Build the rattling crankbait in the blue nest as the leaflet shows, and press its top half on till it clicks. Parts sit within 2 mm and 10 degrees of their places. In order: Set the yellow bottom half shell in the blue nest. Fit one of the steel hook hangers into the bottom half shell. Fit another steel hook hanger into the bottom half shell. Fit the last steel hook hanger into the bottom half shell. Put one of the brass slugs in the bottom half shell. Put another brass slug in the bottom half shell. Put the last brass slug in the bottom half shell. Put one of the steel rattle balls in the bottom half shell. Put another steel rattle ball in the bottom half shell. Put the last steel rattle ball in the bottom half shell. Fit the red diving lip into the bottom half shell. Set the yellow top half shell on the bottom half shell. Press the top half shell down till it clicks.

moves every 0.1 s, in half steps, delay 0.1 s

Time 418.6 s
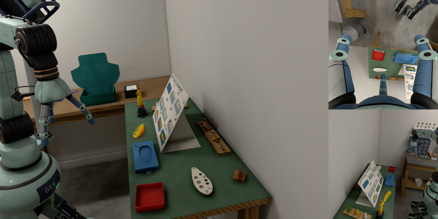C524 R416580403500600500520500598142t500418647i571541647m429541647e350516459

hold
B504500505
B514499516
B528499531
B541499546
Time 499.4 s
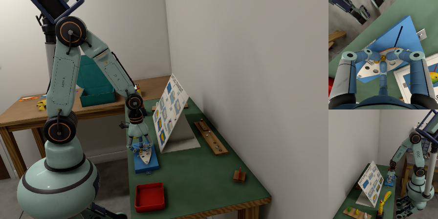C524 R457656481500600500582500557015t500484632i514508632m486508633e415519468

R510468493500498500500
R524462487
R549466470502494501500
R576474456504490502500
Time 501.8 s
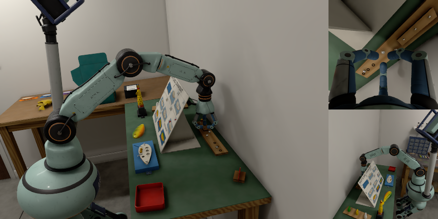C524 R535647510498600503592501540022t500481632i517509632m484510633e459555483

R499498607499520497500
R500500606499520497500
R504508601498520499500
R509514590498518499500
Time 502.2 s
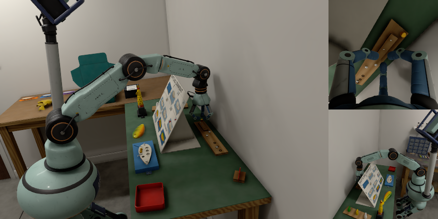C524 R534646534500600501597500525022t500481632i517509632m484510633e459563495

R510520560500512500500
R508522526
R506516507
hold
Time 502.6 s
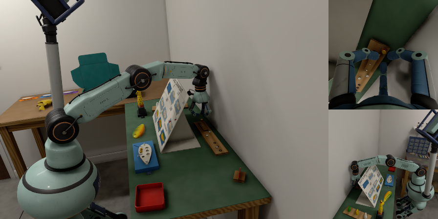C524 R536650547500600500599500516022t500481632i517509632m484510633e462577504

R500502500500500500500
hold
hold
R501510498
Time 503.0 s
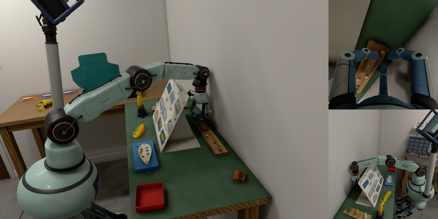C524 R536651547500600500599500516022t500481632i517509632m484510633e462577504

R502522496
R502530496
R501530498
R499524497
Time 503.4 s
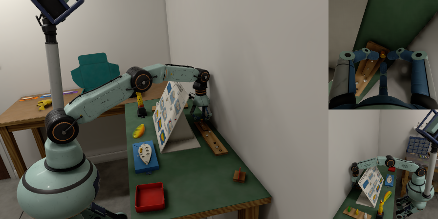C524 R536656547501600500599499516022t500481632i517509632m484510633e462578504

R501516498
R500508500
hold
hold
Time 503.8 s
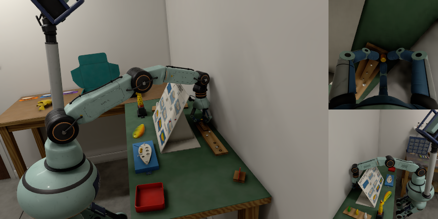C524 R536659547501600500599499516022t500481632i517509632m484510633e463579504

hold
Rt500505500i496498500m504497500
hold
Rt500505500i496498500m504497500
Rt500504500i496498500m505497500
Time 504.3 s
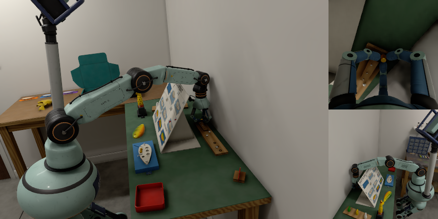C524 R536659547500600500599500516015t500485632i514508632m486508633e463579504

Rt500504500i496498500m505497500
Rt500504500i496498500
Rt500499500i499499499m501500499
Rt500501498i497498497m503498497
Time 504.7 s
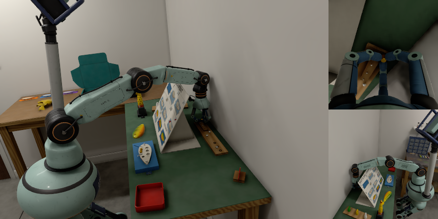C524 R536659547500600500599500516008t500488633i511507633m490506634e463579504

Rt500502498i495497496m505497496
Rt500503498
hold
hold
R500494500
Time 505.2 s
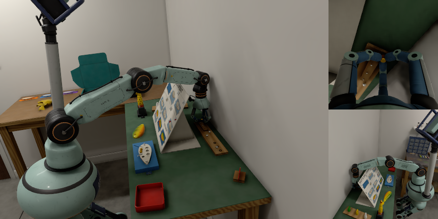C524 R536659547500600500599500516008t500487632i511506632m490505632e463579504

R500488500
R502484501
R501480498
R494470489500498500500
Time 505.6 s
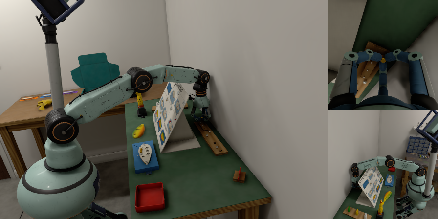C524 R536656547500600500599500516008t500487632i511506632m490505632e462579504

R490460473500496500500
R492462441500490500500
R494472412502484501500
R497484397503480503500
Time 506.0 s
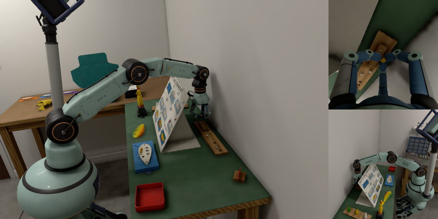C524 R535649537501600501598499522008t500487632i511506632m490505632e460568499

R499494392503480503500
R502500391501480503500
R500502390501480503500
R500502390503480503500
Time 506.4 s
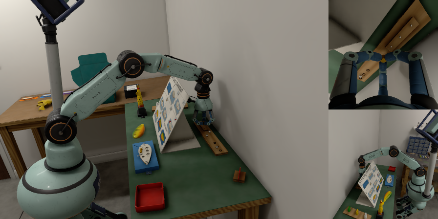C524 R535647514499600503593500536008t500487632i511506632m490505632e459556487

R499504387503480503500t500503498i497497498
R496506390503478503500
R490504392504478502500
R480504396502478501500
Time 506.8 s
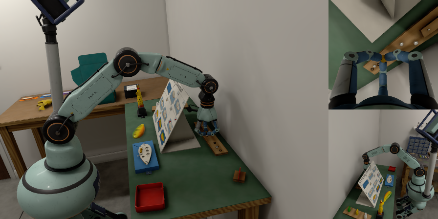C524 R534648489496600505586501551008t500487632i511506632m491505632e459552475

R465504400502478501500
R441500418500484500500
R421496437498490499500
R404494456
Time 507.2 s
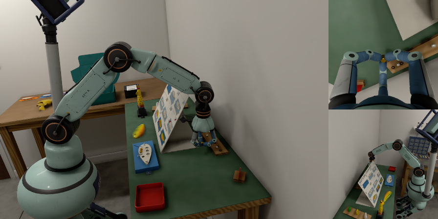C524 R524649469495600506578500562008t500487632i511506632m491505632e454544465

R397494470498498499500
R395494480496502498500
R391494487496504498500
R392496496496504498500
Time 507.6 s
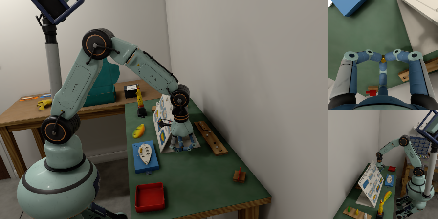C524 R501648462498600504578499563008t500487632i511506632m491505632e439531463

R392498505496504498500
R392500514496506500500
R392502519497506501500
R396508520497506501500
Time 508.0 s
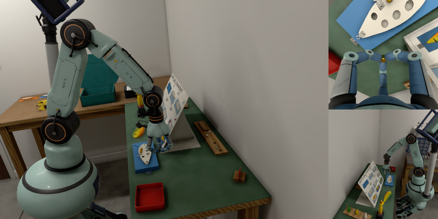C524 R477648464500600502580499560008t500487632i511506632m491505632e422521464

R410516518497506501500
R441524513498504499500i496497497m503498498
R473528505
R492520503
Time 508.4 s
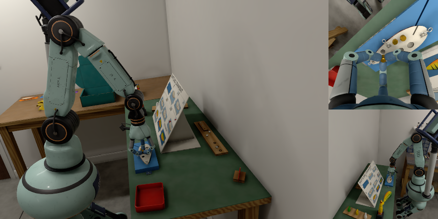C524 R461652467501600500582499557008t500487632i511506632m491505632e412517465

hold
hold
hold
hold
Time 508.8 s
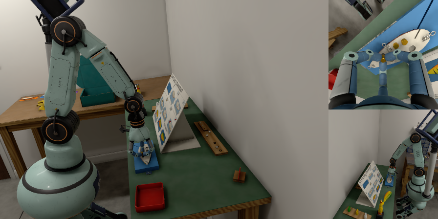C524 R460654467501600500582499557008t500487632i511506632m491505632e414518465

R501502498
R501504498
R500504500
R500504500
R500506500
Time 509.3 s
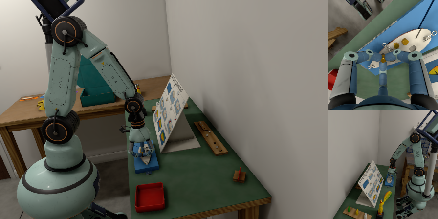C524 R460654467501600500582499557008t500487632i511506632m491505632e414518465

R500506500
R500506500
R500504500
hold
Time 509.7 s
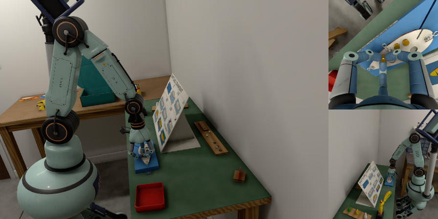C524 R460656467500600500582499557008t500487632i511506632m491505632e416519465

R502500501
hold
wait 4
Rt500502499i498498499m502499499
Rt500501500i499500500m501500500
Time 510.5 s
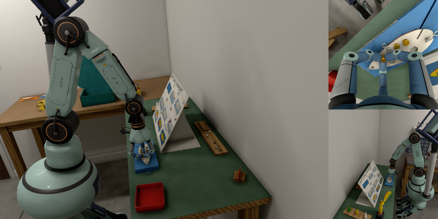C524 R461656467500600500582499557008t500487632i511506632m490505632e416519465

Rt500498500i502501500m498501500
Rt500497500i502501500m497501500
Ri502501499
hold
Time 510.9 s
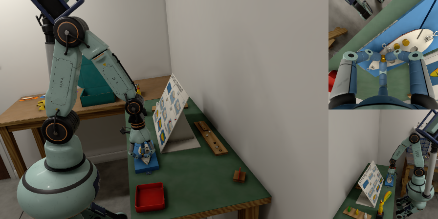C524 R461656467500600500582499557011t500486632i513507632m489506633e416519465

Rm498502500
Ri500501501
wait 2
R500492500t500497501i503501500m497502500
R503482499i503501500
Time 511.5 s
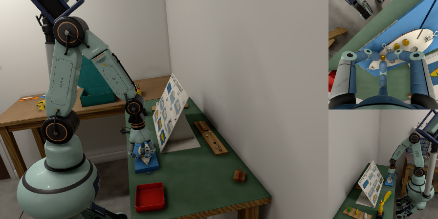C524 R461656467500600500582499557015t500484632i514508633m486508633e416519465

R510470498
R525462494499496502500i501501500
R554468488502492501500t500499500
R584480481502488501500
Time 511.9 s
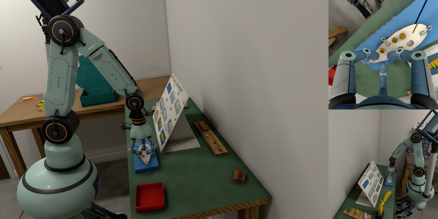C524 R463650466500600500582500558021t500482633i516509633m484509633e412517465

R600492478502488501500
R604498480502486501500
R604502484502488501500
R606502489502488501500
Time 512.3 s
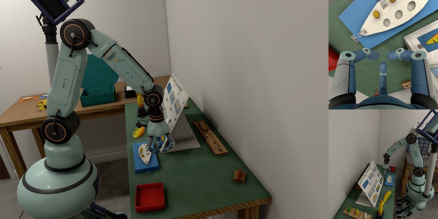C524 R484647462499600502576500565022t500481633i516510633m483509633e424522464

R603504501501488498500
R603504515501490498500
R602504527500492500500
R599504534500492500500
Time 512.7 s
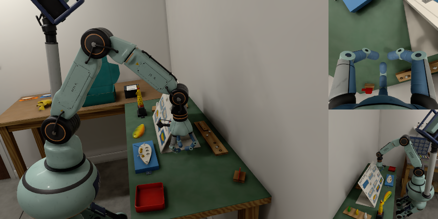C524 R507647463498600503570500572022t500481633i516510633m483509633e440532463

R594504543501494498500
R588504552
R573502567501504498500
R558498584498512499500
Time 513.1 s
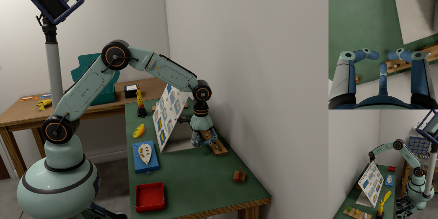C524 R528648472497600503567500574022t500481633i516510633m483509633e454544467

R537496596496516498500
R520498600497518497500
R509504599498518495500
R504512588498516495500
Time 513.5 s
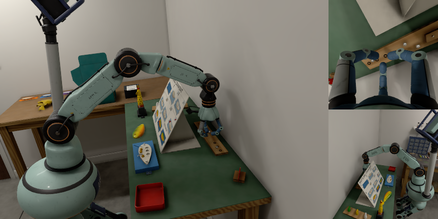C524 R537648492498600501575501567022t500481633i516510633m483509633e459553476

R498522556499510497500
R499526526
R499518506
hold
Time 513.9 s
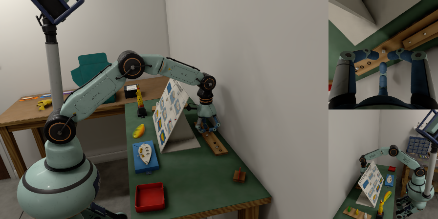C524 R537652505500600500580500560022t500481633i516510633m483509633e460557482

hold
R500500500
hold
hold
R500510500
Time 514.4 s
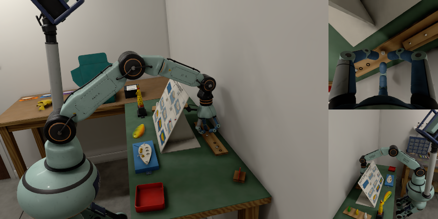C524 R537652506500600500580500561022t500481633i516510633m483509633e460557483

R501520498
R501526498
R500526500
R500522500
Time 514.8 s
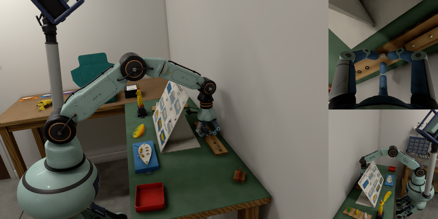C524 R537657505500600500580500561022t500481633i516510633m483509633e461558483

R500516500
hold
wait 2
Rt500505500i496497500m504498500
hold
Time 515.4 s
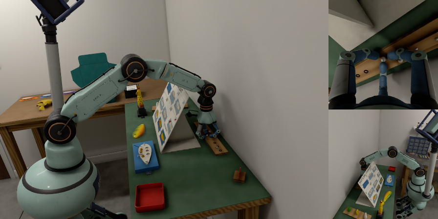C524 R537660505500600500580500561022t500481633i516510633m483509633e462560483

Rt500505500i496497500m504498500
Rt500504500i495498500m505498500
Rt500504500i495498500m504498500
Rt500504500i495498500m504497500
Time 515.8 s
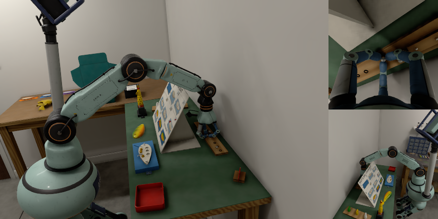C524 R537660505500600500580500561011t500487633i512507633m488507633e462560483

Rt500500499i498499499m502499499
Rt500502497i496498496m504497496
Ri496497495m505497495
Rt500503498m505498496
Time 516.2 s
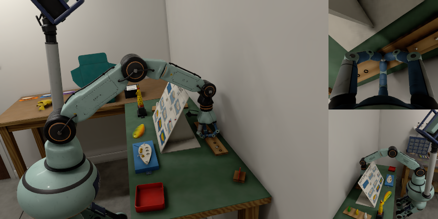C524 R537659505500600500580500561008t500488633i510506633m489506633e462560483

Ri496498497m504498497
hold
hold
R500494500i496498498
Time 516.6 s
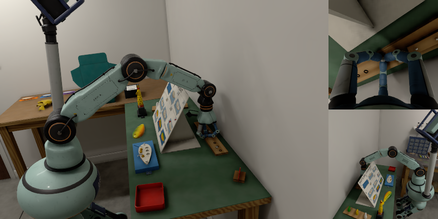C524 R537660505500600500580500561007t500488632i510505632m489506632e462560483

R500488500
R500484500
R501482498
R502470492500498500500
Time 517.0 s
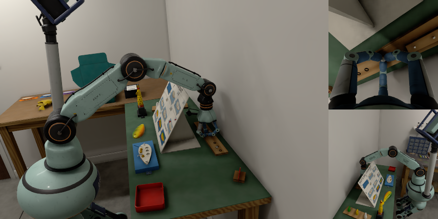C524 R537657505500600500580500561007t500488632i510505632m489506632e462559483

R503460479502492501500
R500462447503476503500
R494472418503462503500
R483488404504456502500
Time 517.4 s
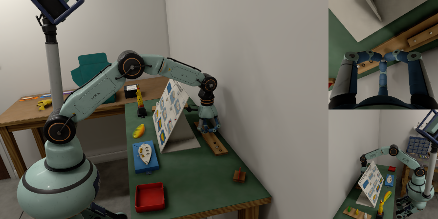C524 R537650500499600501574500567007t500488632i510505632m489506632e460555479

R467500404504454502500
R449502415502460501500
R431500426501468498500
R418496438501474498500
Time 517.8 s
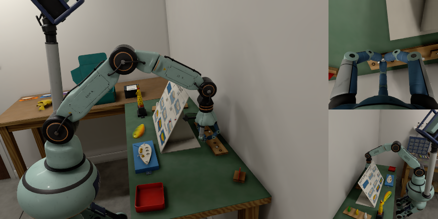C524 R530649479498600503548498587007t500488632i510505632m489506632e455547470

R409492449500480500500
R405492458500484500500
R401492470498488499500
R399492491498494499500
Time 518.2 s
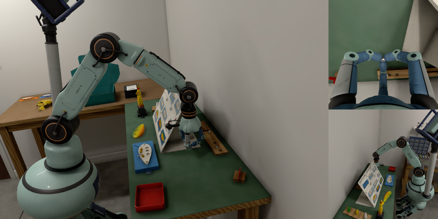C524 R511648467499600504533497594007t500488632i510505632m489506632e442533465

R398492510
R402494527497502501500
R402496536
R405500544497502501500
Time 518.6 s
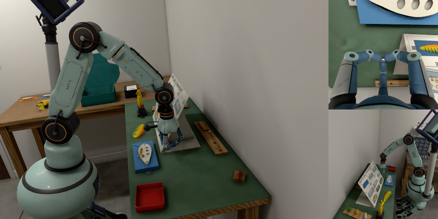C524 R489646468500600502531498595007t500488632i510505632m489506632e427523465

R412504552497500501500
R423512557499498502500
R436522554499496502500
R459528536499496502500
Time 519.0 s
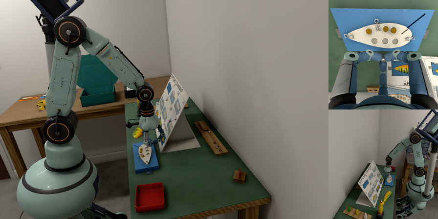C524 R469648479501600501531499595007t500488632i510505632m489506632e415518467

R481528518
R495518506
hold
hold
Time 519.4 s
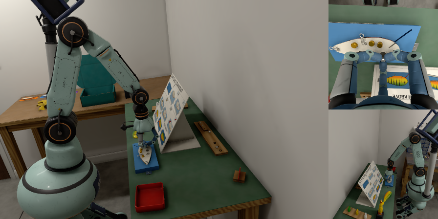C524 R463653484500600500530500596007t500488632i510505632m489506632e416519469

hold
hold
R501504498
R501508498
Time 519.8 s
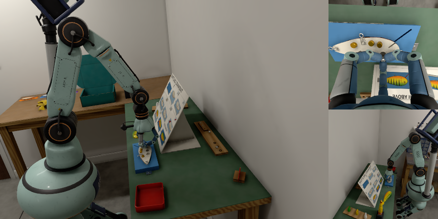C524 R463653484500600500530500596007t500488632i510505632m489506632e416519469

R500510500
R500510500
R500508500
R500504500
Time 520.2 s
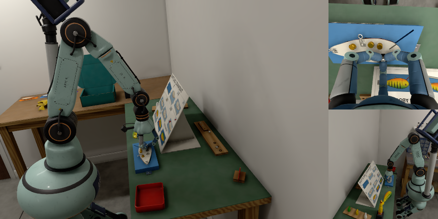C524 R463655484500600500530500596007t500488632i510505632m489506632e418520470

R498502499
hold
R500500500
hold
Rt500502499i497498498m503499498
Rt500501500i499499500m501500500
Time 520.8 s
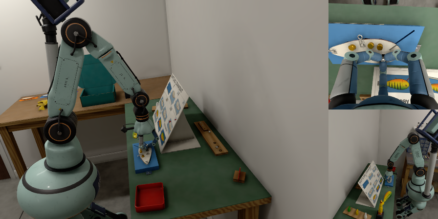C524 R463655484500600500530500596007t500488632i510505632m489506632e418520470

Rt500499500i501501500m499500500
Rt500497500i503502500m497501500
hold
hold
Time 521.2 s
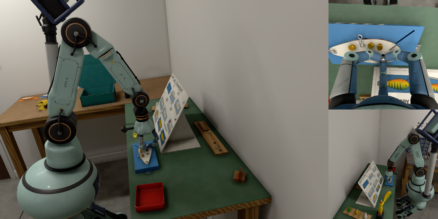C524 R463655484500600500530500596010t500487632i511506633m488506633e418520470

Rt500499500m499501500
Rt500499500i501501500
hold
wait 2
R500492500t500497500i503502500m497502500
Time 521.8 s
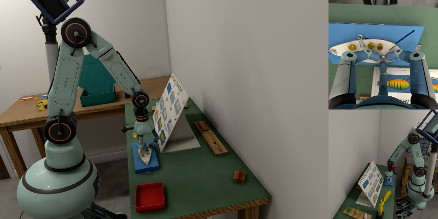C524 R463655484500600500530500596015t500484632i514508632m486508632e418520470

R501482498
R508468493
R519460482500498500500
R543462458501496498500
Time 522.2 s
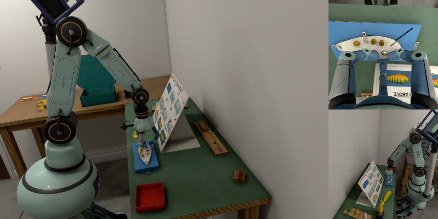C524 R464650483500600500529500596021t500481632i516510632m484509632e415519469

R565472440503494499500
R584484442500486500500
R596492454500480500500
R605498469500474500500
